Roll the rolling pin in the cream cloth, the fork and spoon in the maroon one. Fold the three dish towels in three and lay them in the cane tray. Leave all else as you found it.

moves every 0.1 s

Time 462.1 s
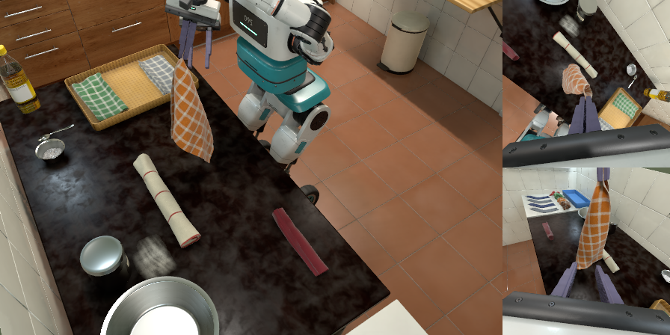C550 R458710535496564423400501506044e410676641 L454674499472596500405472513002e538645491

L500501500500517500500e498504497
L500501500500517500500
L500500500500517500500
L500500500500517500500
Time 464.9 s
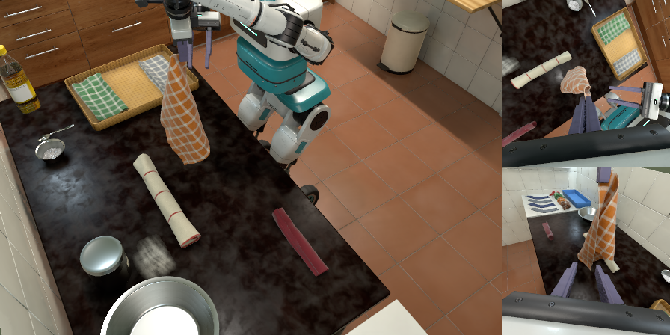C550 R458710535496564423400501506044e410676641 L454675499492596527483473595002e522649494

hold
hold
hold
hold
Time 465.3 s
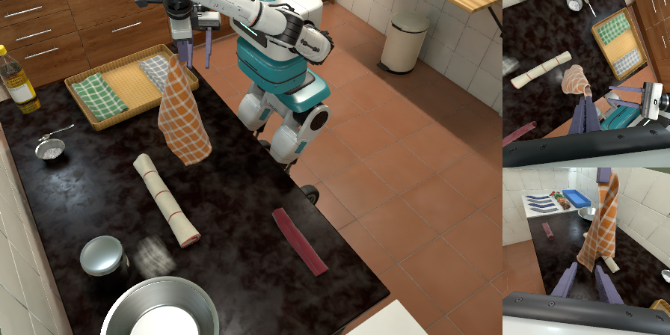C550 R458710535496564423400501506044e410676641 L454675499492596527483473595002e523649494

hold
hold
hold
hold
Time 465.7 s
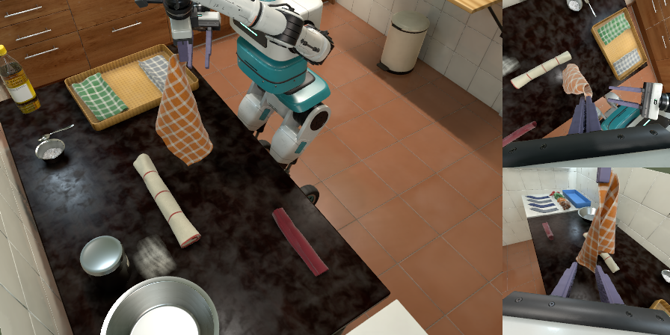C550 R458710535496564423400501506044e410676641 L454675499492596527483473595002e523649494

hold
hold
hold
hold
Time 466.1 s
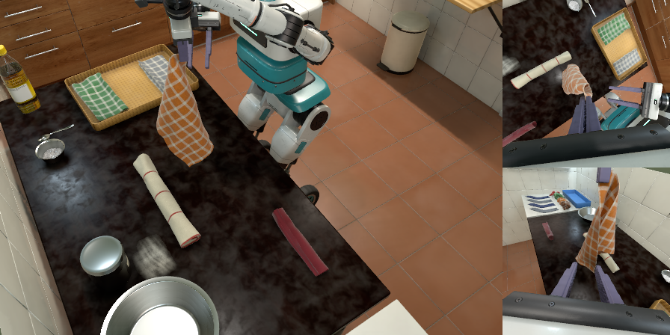C550 R458710535496564423400501506044e410676641 L454675499492596527483473595002e523649494

hold
hold
hold
hold
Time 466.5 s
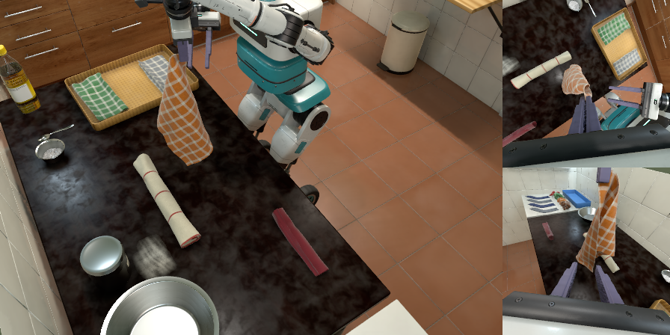C550 R458710535496564423400501506044e410676641 L454675499492596527483473595002e523649494

hold
hold
hold
hold
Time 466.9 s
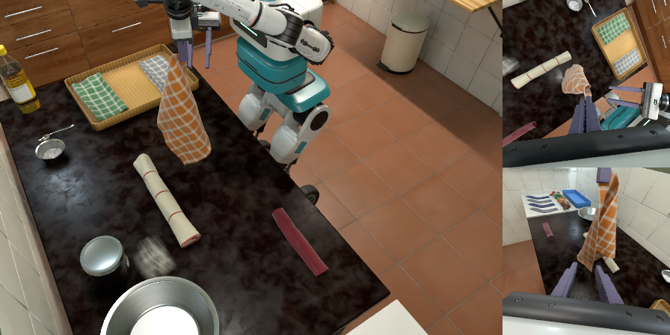C550 R458710535496564423400501506044e410676641 L454675499492596527483473595002e523649494

hold
hold
hold
hold
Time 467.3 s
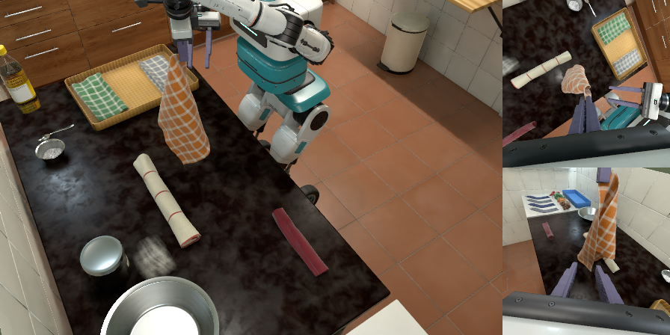C550 R458710535496564423400501506044e410676641 L454675499492596527483473595002e523649494

hold
hold
hold
hold
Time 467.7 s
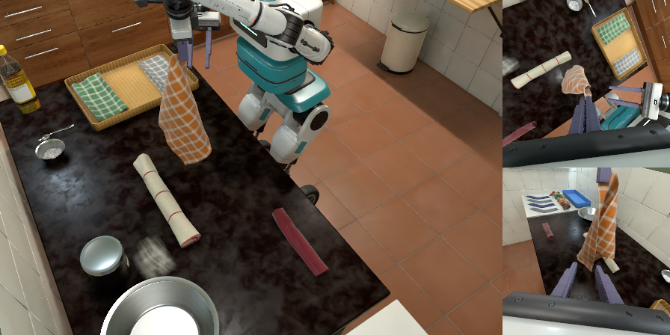C550 R458710535496564423400501506044e410676641 L454675499492596527483473595002e523649494

hold
hold
hold
hold
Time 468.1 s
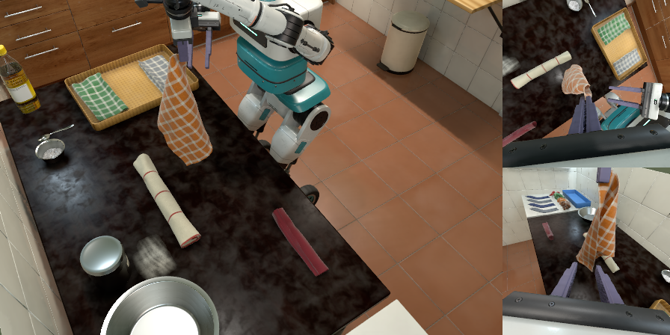C550 R458710535496564423400501506044e410676641 L454675499492596527483473595002e523649494

hold
hold
hold
hold
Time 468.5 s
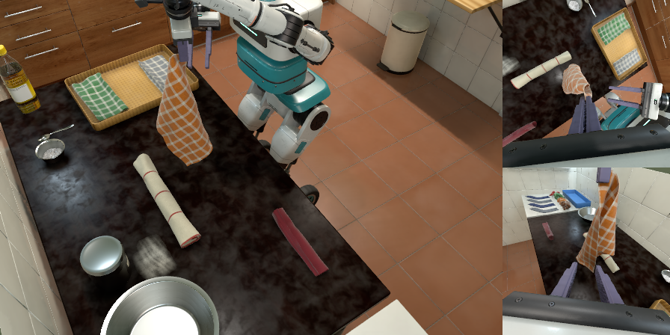C550 R458710535496564423400501506044e410676641 L454675499492596527483473595002e523649494

hold
hold
hold
R494512501500497501500
R488524503500493501500
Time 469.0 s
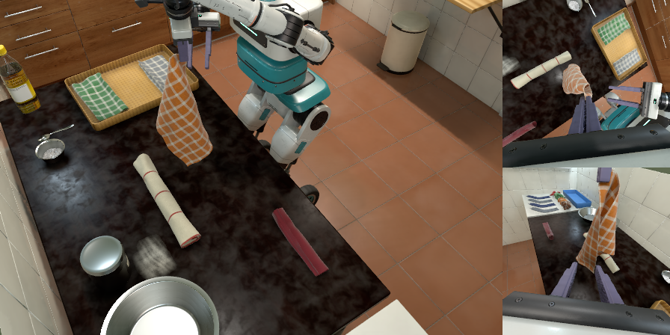C550 R458710535496564423400500505044e409678642 L454675499492596527483473595002e523649494

R486529503500492500500
R487528501500492500500
R488527499500492500500
R487526497500492500500
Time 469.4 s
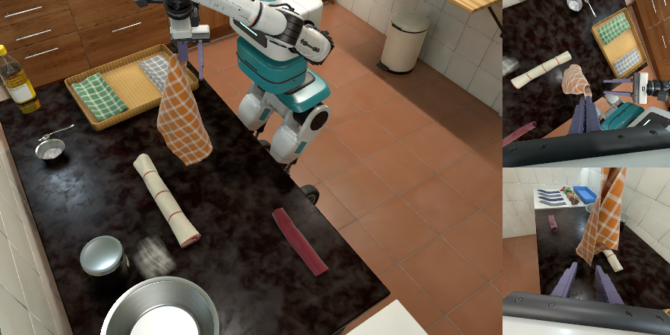C550 R452724536506564424400500492044e408690650 L454675499492596527483473595002e523649494

R488527496500492500500
R489527494500492500500e500514506
R489526493500491500500e500512504
R489525491500490500500e499511499
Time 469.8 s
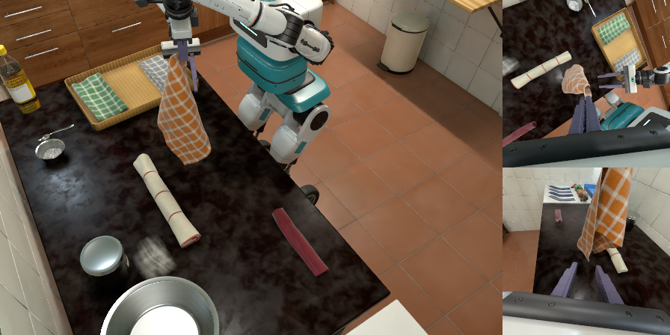C550 R447736533516564425402500479044e408697653 L454675499492596526483473595002e523649494

R490525489500490501500
R491525487500490501500
R491524485500490500500
R492522484500491500500
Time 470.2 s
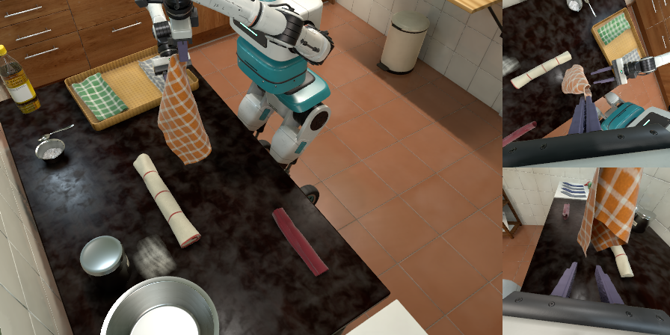C550 R442747527528564429407500464044e407703649 L454675499492596527483473595002e522649494

R495513490500494501500
hold
R500500500
hold
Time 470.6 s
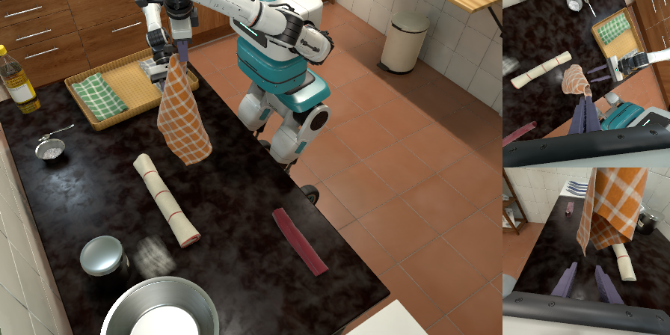C550 R441751525531565430409499459044e407705646 L454675499492596527483473595002e522649494

hold
hold
hold
hold
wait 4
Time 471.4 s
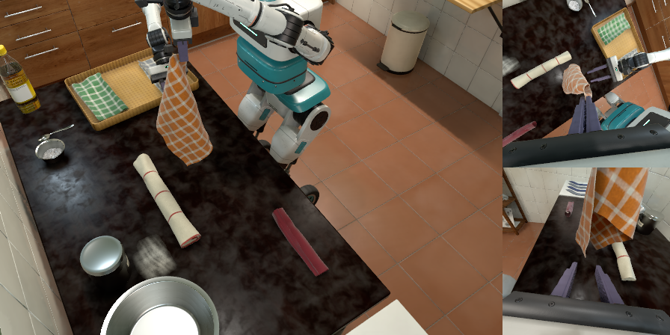C550 R441751525531565430409499459044e407705646 L454675499492596527483473595002e522649494

hold
hold
hold
hold
hold
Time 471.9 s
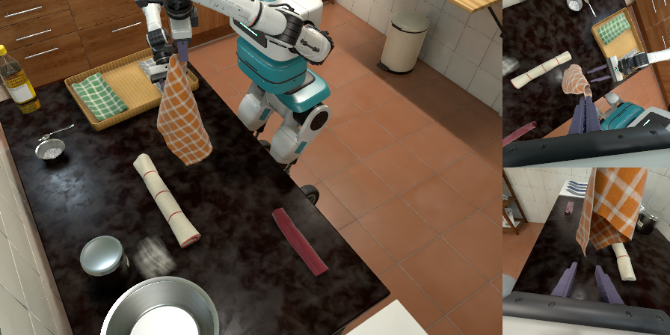C550 R441751525531565430409499459044e407705646 L454675499492596527483473595002e522649494

hold
hold
hold
hold
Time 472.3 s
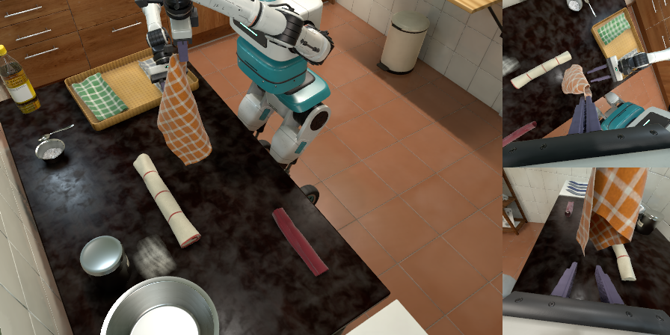C550 R441751525531565430409499459044e407705646 L454675499492596527483473595002e522649494

hold
hold
hold
R504500494
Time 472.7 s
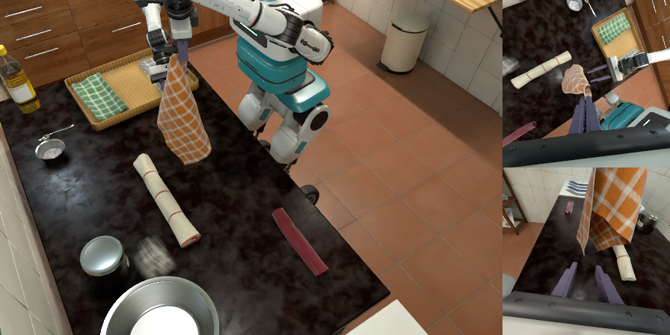C550 R441751525531565430409499459044e407705646 L454675499492596527483473595002e522649494

R508501488500500499500
R510501486
R510501487
R510501487
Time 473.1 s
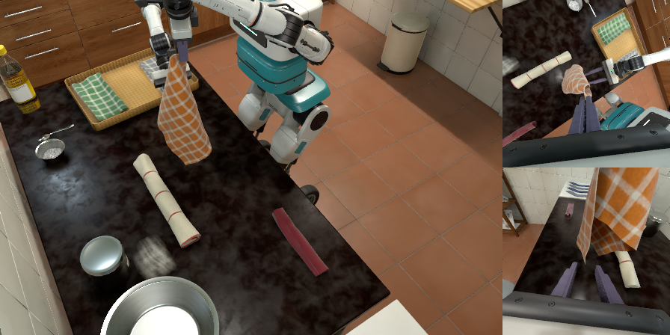C550 R445751519531564430409500459044e407706640 L454675499492596526483473595002e522649494

R510501486
R510501486
R509501487
R505500492
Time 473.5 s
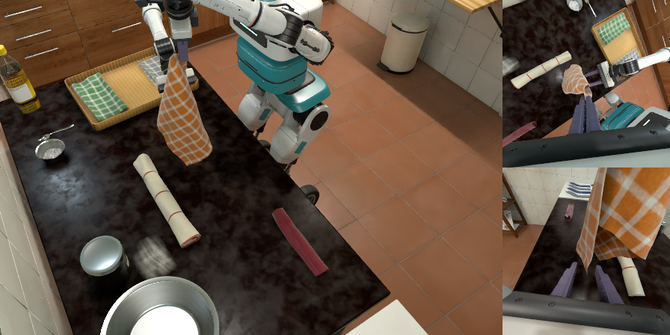C550 R449752513531564430409500459044e408706633 L454675499492596527483473595002e522649494

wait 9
R500500500500500500460
R500500500500500500460
R500500500500500500460
hold
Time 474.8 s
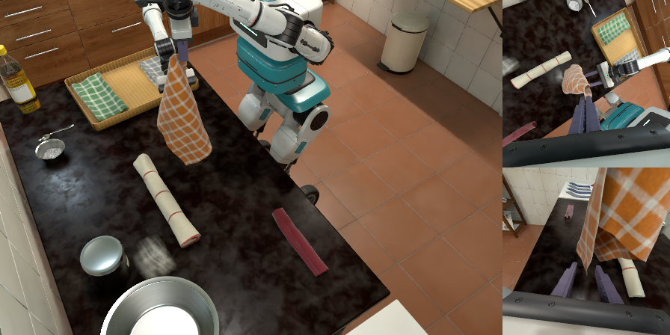C550 R449751513531564430409500459044e408706632 L454675499492596527483473595002e522649494

hold
R500500500500500500472
hold
hold
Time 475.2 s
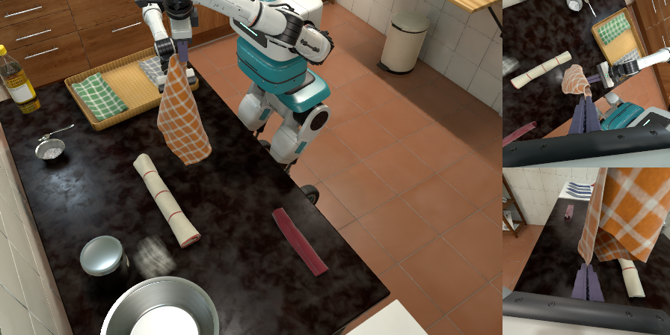C550 R449751513531564430409500459002e408706632 L454675499492596527483473595002e522649494

hold
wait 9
R495497504502500502500 L503500493502494499500
R491494508505500504500 L506500485504487498500e508500495
R490492509506500505500 L507501482505484498500
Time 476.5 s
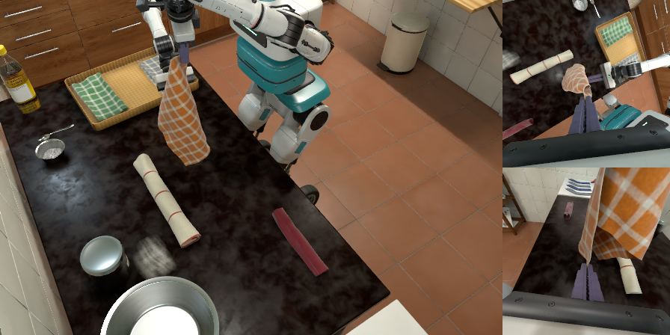C550 R448751514530566431409499459002e408703633 L455675497492596528477471593002e524649493

R490491509506500506500 L506501483505484499500
R490491509506500506500 L506502484505484498500
R491490508506500505500 L506503484505485498500
R491489508506500505500 L506504485504485498500
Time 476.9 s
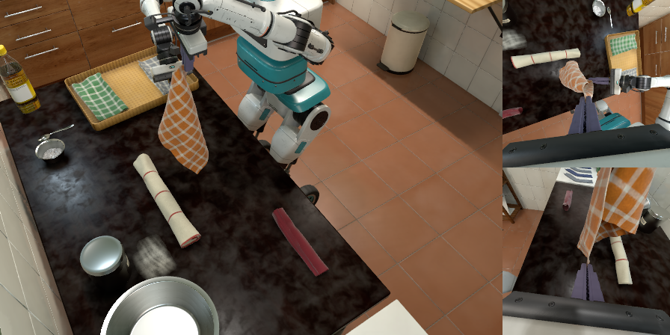C550 R443746518523575439409495459002e408696632 L458676489486593533452464580002e528651489

R491489507506499506500 L506504485504484498500
R491489507506499506500 L506505485505484498500
R491488507505500506500 L506506485505484498500
R491487507505501506500 L505506486505485498500
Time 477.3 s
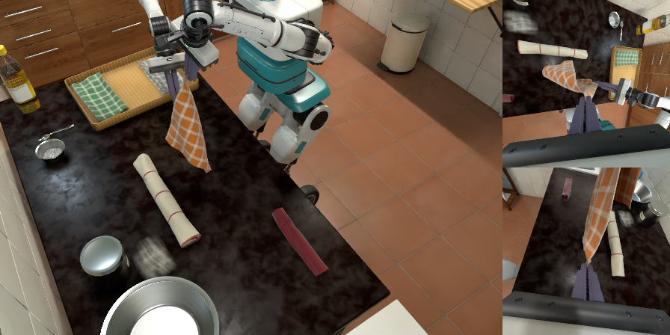C550 R439741522517582446410491458002e408690631 L461678482481591536433461563002e533653485

R492487507506500505500 L505506487505485498500e511502495
R492486506506500505500e504482494 L505507487505484498500
R492485505506500506500e505480494 L505507487504484498500
R492485505506500506500 L504507487504485498500
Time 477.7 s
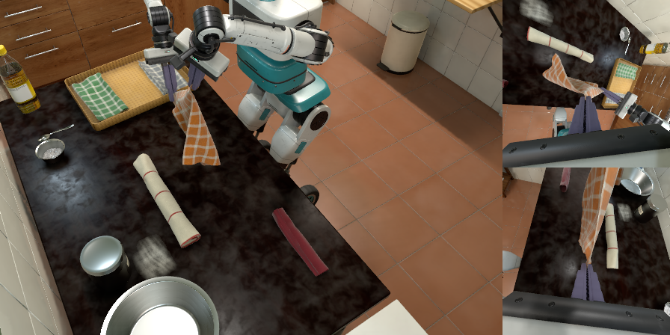C550 R436735524510588453411487457002e410682628 L463681476475589537419460543002e539655483

R492485504506500506500 L504508488505485498500
R493484504505500506500 L504509489505484498500
R493484504505500506500 L504510489505484498500
R494483503506500505500 L503509489505484498500
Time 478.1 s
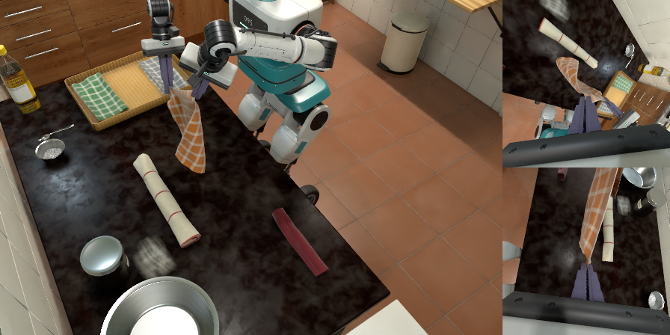C550 R433728526502592461412483456002e413675625 L464685471469587537410460519002e545658480

R494483502506500505500 L502510489505484498500
R494483501505500506500 L503510490505485498500
R495483501505500506500 L503510491505485498500
R495482501506500506500 L502511492504484498500e514502497
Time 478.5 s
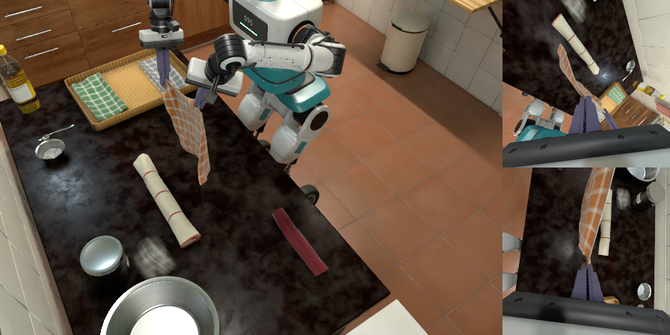C550 R430720527495595469413480454002e416669620 L465690467463586536407463495002e550661477

R495482500506500506500 L501511492504484498500
R495482500505500506500 L501511493505485498500
R495482500505500506500 L501511493505485498500e512511495
R495482499506500505500 L501512494505484498500
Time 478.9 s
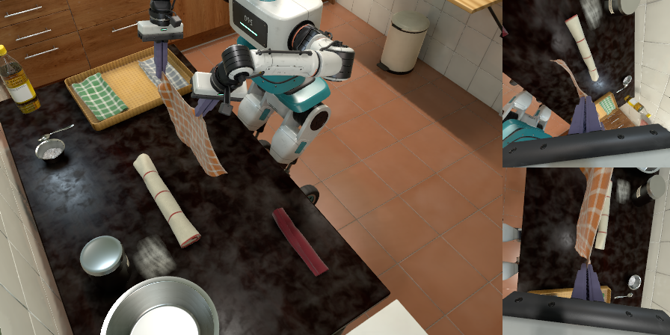C550 R428712527486596477415477452002e422663614 L466695464458585533410467470002e556663476

R496482498506500505500 L501512494505484498500
R497481497505500506500 L500512495505484498500
R497482497505500506500 L500510496504486498500
R498489499503500504500 L500506497502491499500
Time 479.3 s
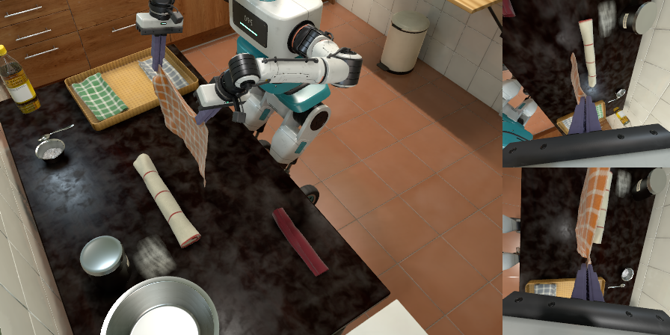C550 R427704526479597486417475450002e429658607 L466700462453584529419473448002e561666475

hold
hold
R500500500
hold
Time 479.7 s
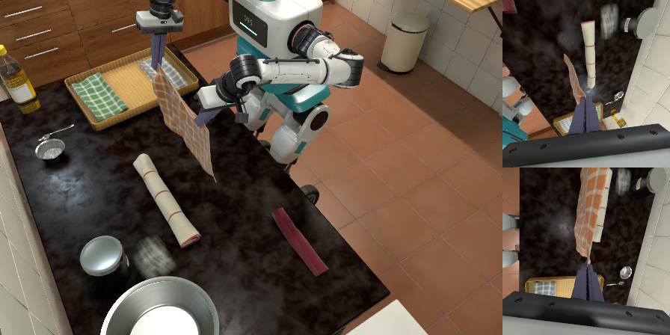C550 R426703526478597486417474450002e429657607 L466700461453584528421473446002e562667474

hold
hold
hold
hold
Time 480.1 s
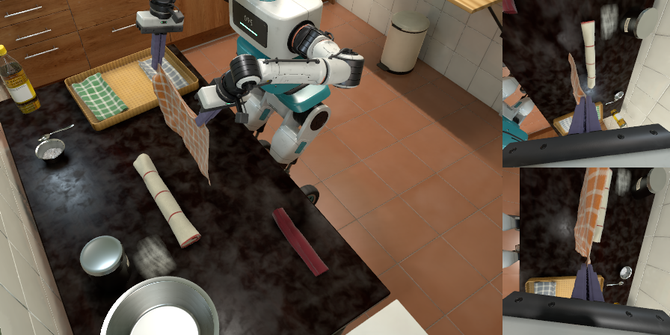C550 R426703526478597486417474450002e429657607 L466700461453584528421473446002e562667474

hold
hold
hold
hold
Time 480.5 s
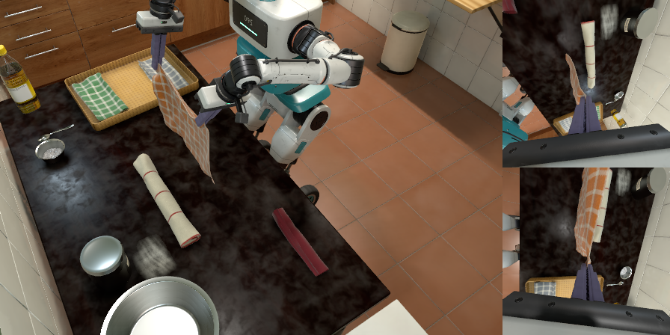C550 R427703526478597486417474450002e429657607 L466700461453584528421473446002e562667474

hold
hold
hold
hold
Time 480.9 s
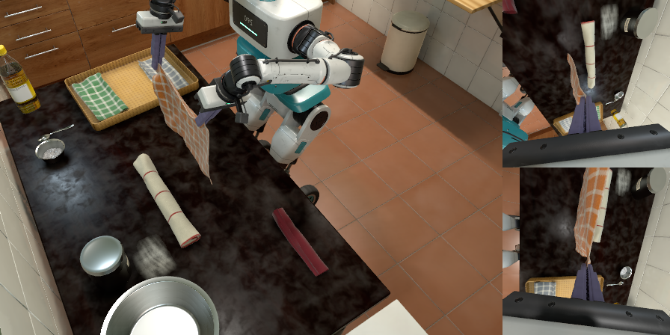C550 R427703526478597486417474450002e429657607 L466700461453584528421473446002e562667474

hold
hold
hold
hold
R489505496500500501500 L492507493
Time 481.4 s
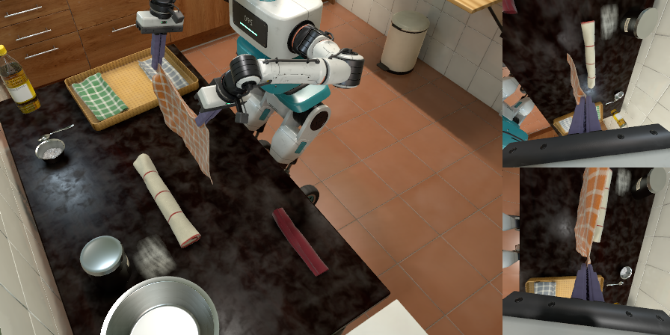C550 R426703526478597486417474450002e429657607 L466700461453584528421473446002e562667474

R479511492 L484515486499499501500
R478516491499500502500 L482520484
R482517492 L486520486499498501500
R487520494499500502500 L489522490
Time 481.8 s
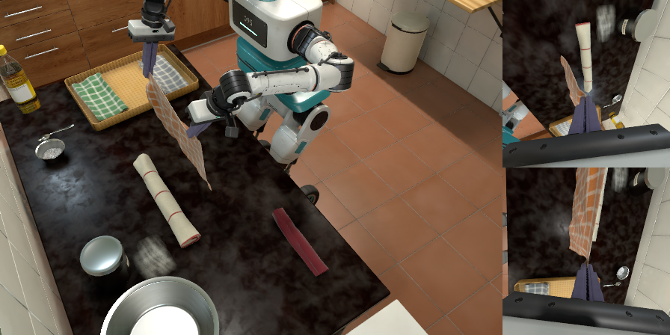C550 R418709522476596485418472450002e428661605 L459708456451583527421472445002e556669473

R490524496499500502500 L492525492498498501500
R493524498 L496525495
R499522501 L502522499499499501500
R510518508 L512518505500500500500
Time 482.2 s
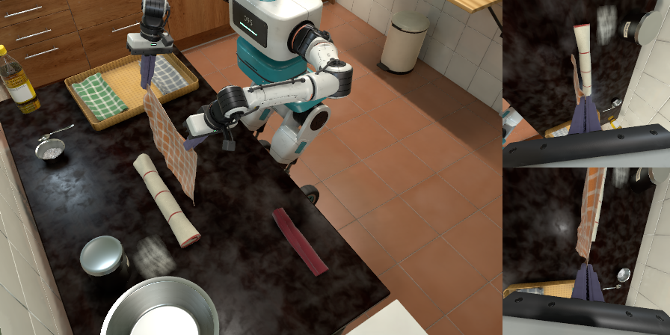C550 R416719521475595484418470450002e425665605 L456718455450583525423470444002e557673472

R519514514501500500500 L522514511
R522512516501500499500 L524512513500500499500
R521513515e496498509 L523514512500501498500
R519517514501500498500 L521516511
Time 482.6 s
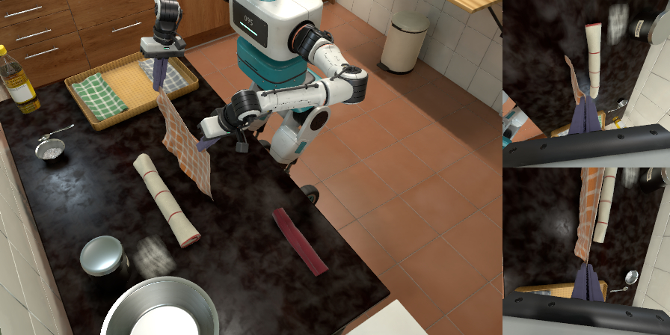C550 R425725526475596485418471450002e423666609 L465725460451583526422471445002e567678471

R518518514 L520517511
R518518514502501499500 L520518511501500499500
R518519513502501499500 L520519510501500498500
R518519512501500499500 L520520509
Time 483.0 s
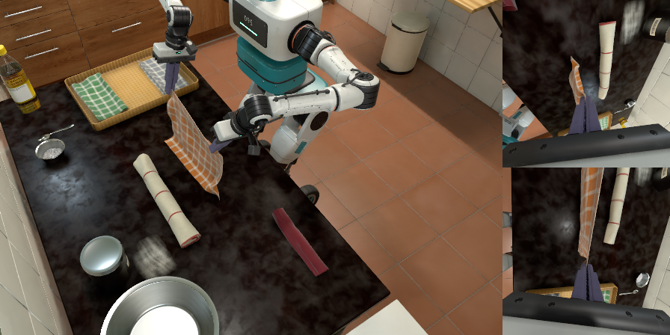C550 R433733531477596486418473450002e421667611 L474732465452583528421473445002e576683472

R518519513501500499500 L519519510500501498500
R518519513501500498500 L519519511
R517519513 L519519510
R517519513501500499500 L519519510501500499500
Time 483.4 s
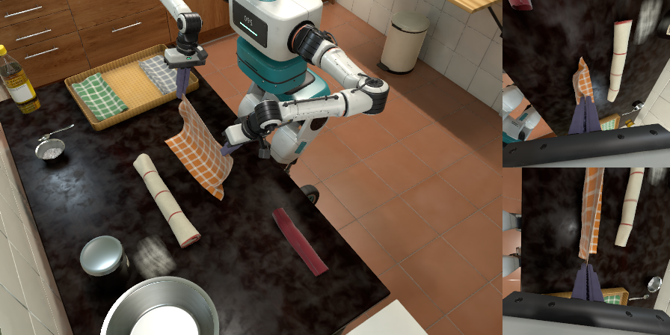C550 R441742536479597487417475450002e420670611 L481741470454584528420474446002e584689474

R518520513502500499500 L519519510501501498500
R517521513 L519520510
R517520513501500499500 L519521510500500498500
R517520512501500498500 L518520510500500498500
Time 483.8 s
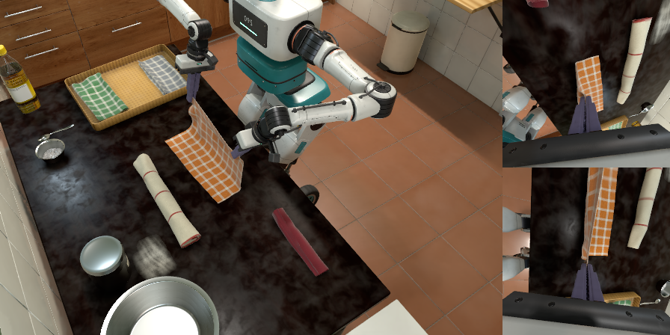C550 R449750541480597488417477449002e419672610 L489749475455584530419476446002e591695477

R517520512 L518520509
R517521512501500499500 L518521509501501499500
R517521512501500499500e501505494 L518521509501501498500
R516521512502500499500 L517521509
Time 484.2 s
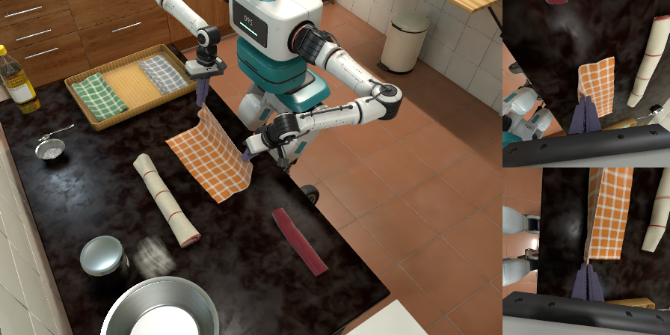C550 R456759545482598489416479449002e420675607 L497758479457585532418478447002e597699480

R515521512502500499500 L517521509
R516522512501500498500 L517521509500501499500
R516522512 L516522509500501498500
R515522512501500499500 L516521509
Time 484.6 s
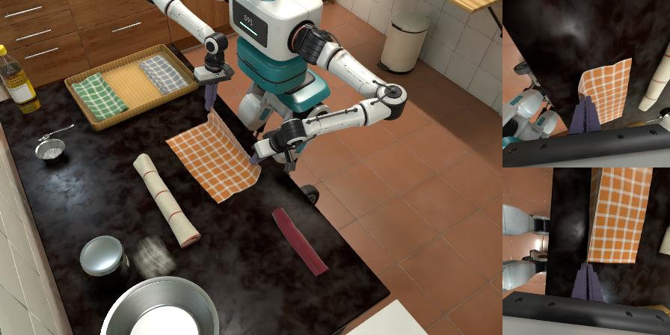C550 R463768549484598490416481449002e420679604 L503768483459585533417480448002e602703484

R516522512 L517521508500500499500
R516521511501500499500 L517521509
R515519511 L516520508500500499500
R510512508 L510512505
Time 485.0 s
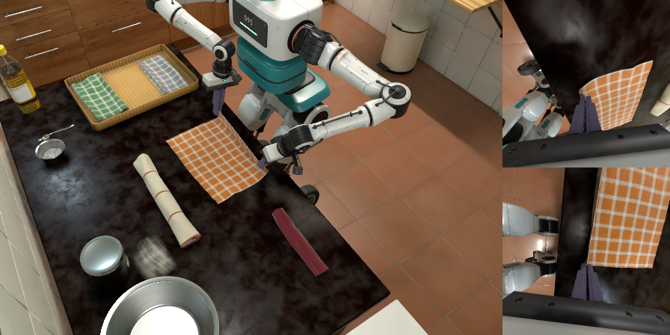C550 R470777554485598491416483449002e422685600 L510777487459585534417481448002e607705489

hold
hold
hold
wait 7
R501499503500500501524 L502498499498499501524
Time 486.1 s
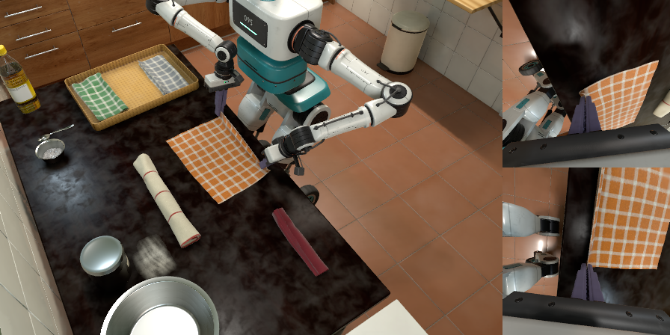C550 R470778554485598491416483449002e422685599 L511778488460585534417481448002e608705489

R503498505 L504496500497498502500
R503498504500500501500 L503497500497499502500
hold
R500500501 L500500499500500500500
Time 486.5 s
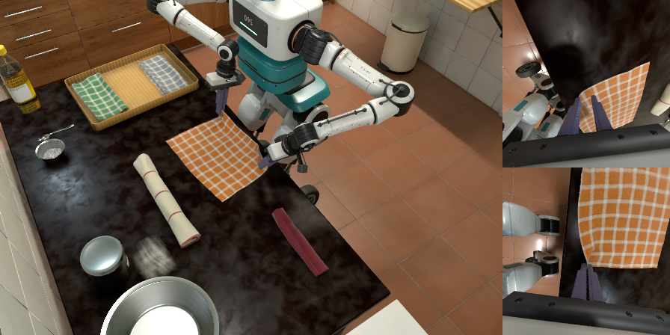C550 R471778555484598491416481449002e422685599 L512777488457585530418477448026e611707492

hold
hold
L500499501
hold
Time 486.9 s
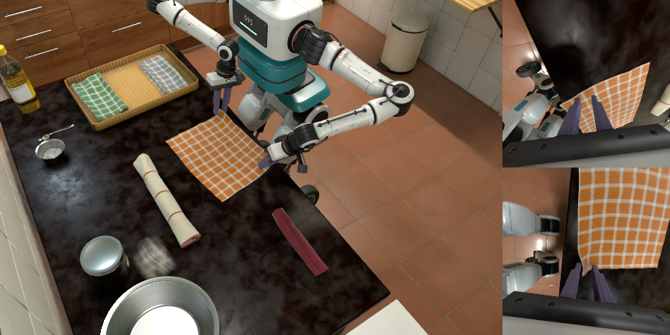C550 R471778555484598491416482449026e422685599 L512777488457585531418478448026e611707492

L500500500
hold
hold
hold
R507500503 L506500505
